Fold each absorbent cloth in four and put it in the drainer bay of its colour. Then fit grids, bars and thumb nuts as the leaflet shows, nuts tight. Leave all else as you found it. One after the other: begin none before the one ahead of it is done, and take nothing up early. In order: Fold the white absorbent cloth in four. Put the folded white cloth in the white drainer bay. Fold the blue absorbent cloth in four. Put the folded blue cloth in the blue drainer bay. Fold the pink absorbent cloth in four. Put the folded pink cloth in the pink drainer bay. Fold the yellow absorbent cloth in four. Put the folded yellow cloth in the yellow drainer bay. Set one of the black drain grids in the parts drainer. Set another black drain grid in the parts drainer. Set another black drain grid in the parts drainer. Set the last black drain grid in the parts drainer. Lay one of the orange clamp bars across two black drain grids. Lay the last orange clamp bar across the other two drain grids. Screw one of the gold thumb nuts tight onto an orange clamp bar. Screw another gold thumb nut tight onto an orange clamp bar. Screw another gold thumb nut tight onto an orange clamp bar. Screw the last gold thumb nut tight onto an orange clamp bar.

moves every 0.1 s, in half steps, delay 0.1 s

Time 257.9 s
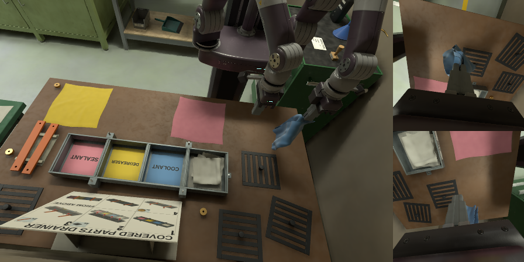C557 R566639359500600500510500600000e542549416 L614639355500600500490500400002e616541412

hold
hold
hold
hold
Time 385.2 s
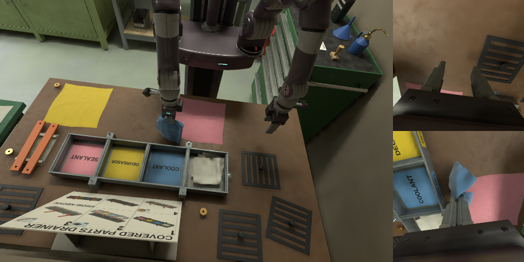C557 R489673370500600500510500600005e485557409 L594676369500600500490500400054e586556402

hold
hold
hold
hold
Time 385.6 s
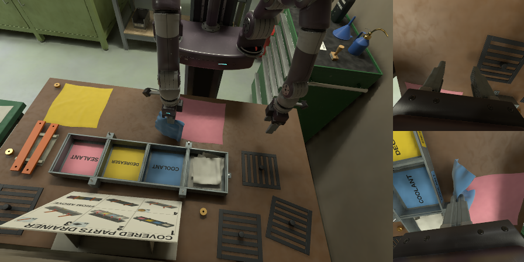C557 R489673370500600500510500600003e485557409 L594676369500600500490500400054e586556402

hold
hold
hold
hold
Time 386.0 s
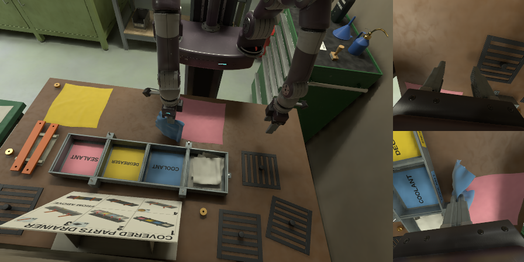C557 R489673370500600500510500600003e485557409 L594676369500600500490500400054e586556402

hold
hold
hold
hold
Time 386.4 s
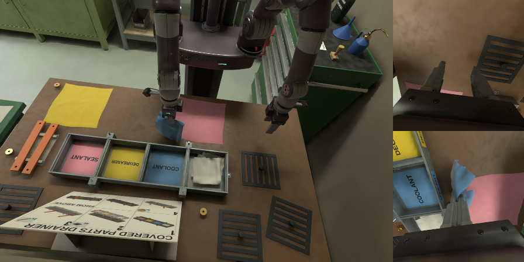C557 R489673370500600500510500600003e485557409 L594676369500600500490500400054e586556402

hold
hold
hold
hold
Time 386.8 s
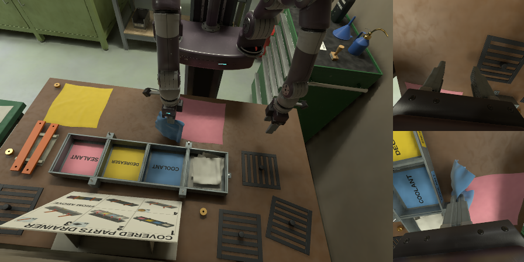C557 R489673370500600500510500600003e485557409 L594676369500600500490500400054e586556402

hold
hold
hold
R496504484
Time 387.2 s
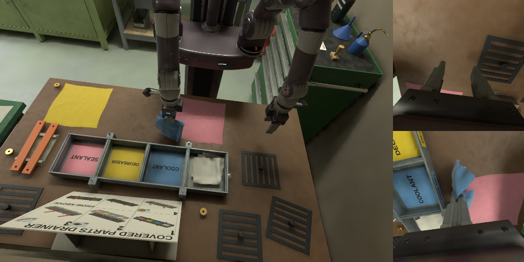C557 R489673370500600500510500600003e485557409 L594676369500600500490500400054e586556402

R495512468
R494514462
R494514460
R494512462
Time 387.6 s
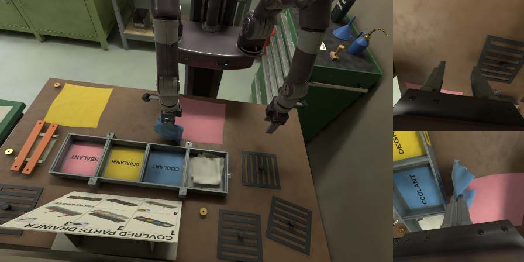C557 R488676363500600501510499600003e485562404 L594676369500600500490500400054e586556402

R495514466
R497512468
R497512468
R495512468
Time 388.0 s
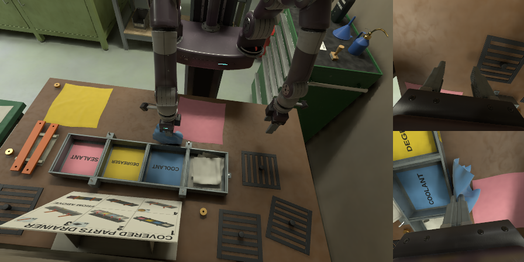C557 R488679356500600501510499600003e484568399 L594676369500600500490500400054e586556402

R495512470
R495512470
R497512472
R497514474
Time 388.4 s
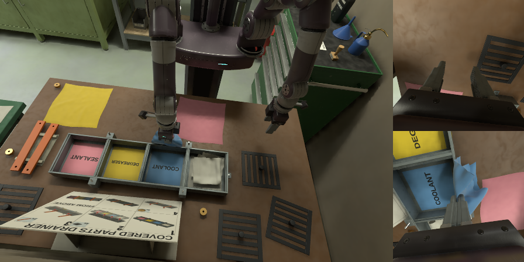C557 R487682349500600501510499600003e484573395 L594676369500600500490500400054e586556402

R495518474
R496522476
R496522476
R496522476
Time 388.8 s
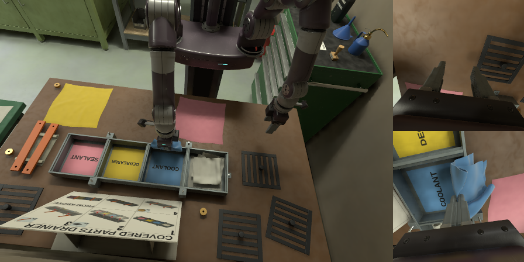C557 R487686343501600501510499600003e484579392 L594676369500600500490500400054e586556402

R496522480
R498524480
R498522480
R496520480
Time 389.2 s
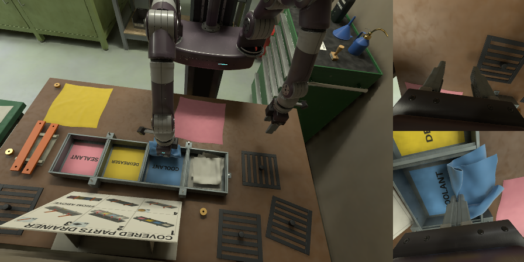C557 R486691338501600501510499600003e483586388 L594676369500600500490500400054e586556402

R496520482
R498516482
R498514482
R496512482496500500500
